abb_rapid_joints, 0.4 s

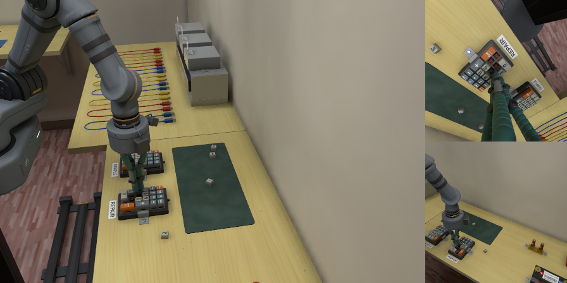R joints -57 89 30 122 -8 33 50, 414 -31 47, 0 1 -100, -100 0 0, 3. Torso joints 775. Base. Camera 486 -831 687, 14 83 -54, 98 -17 -1
MoveAbsJ [-57.3,88.7,30.2,121.6,-7.9,32.9,49.6], vmax, fine, tool0;
g_MoveTo 2.9;
Set_torso [774.8];
Set_base [0.0,0.0,0.0];

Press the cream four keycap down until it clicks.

MoveAbsJ [-57.8,88.9,31.2,121.8,-7.6,31.1,50.6], vmax, fine, tool0;
g_MoveTo 6.4;
Set_base [0.0,0.1,0.0];
